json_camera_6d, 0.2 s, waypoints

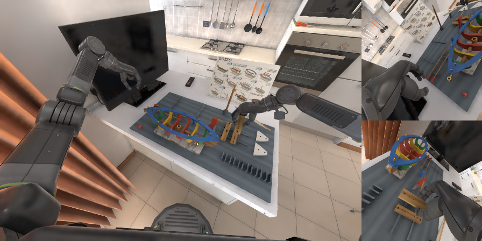R 298 13 605, 0 68 73, -87 -36 34, 24, tips 15 27 125, 24 66 126, 6 67 126, -10 41 59, -21 40 54. L -256 -183 652, 0 68 73, -84 40 -37, 25, tips 15 -27 124, 24 -66 125, 6 -67 125, -10 -41 66, -21 -39 60. Base. Head 3 47. Camera 1487, 0 -68 -73
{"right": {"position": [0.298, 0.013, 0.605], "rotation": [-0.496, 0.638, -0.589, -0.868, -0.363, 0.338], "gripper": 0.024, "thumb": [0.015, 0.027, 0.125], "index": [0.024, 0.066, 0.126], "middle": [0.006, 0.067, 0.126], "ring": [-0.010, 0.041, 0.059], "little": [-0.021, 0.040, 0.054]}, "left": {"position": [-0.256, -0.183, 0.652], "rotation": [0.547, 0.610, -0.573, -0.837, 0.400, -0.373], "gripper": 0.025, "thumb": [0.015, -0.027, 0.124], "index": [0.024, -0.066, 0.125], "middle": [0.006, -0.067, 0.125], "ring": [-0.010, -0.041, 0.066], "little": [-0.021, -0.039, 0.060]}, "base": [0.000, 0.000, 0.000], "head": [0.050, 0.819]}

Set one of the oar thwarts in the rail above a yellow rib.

{"right": {"position": [0.238, -0.021, 0.583], "rotation": [-0.495, 0.637, -0.591, -0.869, -0.363, 0.336], "gripper": 0.009, "thumb": [0.015, 0.035, 0.124], "index": [0.023, 0.062, 0.125], "middle": [0.006, 0.064, 0.124], "ring": [-0.010, 0.041, 0.059], "little": [-0.021, 0.040, 0.054]}, "left": {"position": [-0.256, -0.183, 0.653], "rotation": [0.547, 0.610, -0.573, -0.837, 0.400, -0.373], "gripper": 0.025, "thumb": [0.015, -0.027, 0.124], "index": [0.024, -0.066, 0.125], "middle": [0.006, -0.067, 0.125], "ring": [-0.010, -0.041, 0.066], "little": [-0.021, -0.039, 0.060]}, "base": [0.000, 0.000, 0.000], "head": [0.048, 0.818]}
